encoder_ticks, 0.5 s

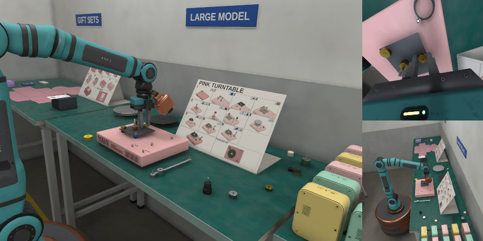R joints -43 -5 113 0 72 98, 447 362 84, 0 0 -100, 81 58 0, 23. Base. Camera 579 -756 460, 2 95 -30, 100 -1 3
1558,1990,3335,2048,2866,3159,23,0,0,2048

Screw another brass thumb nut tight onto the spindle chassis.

1559,1992,3336,2048,2863,3858,0,0,0,2048
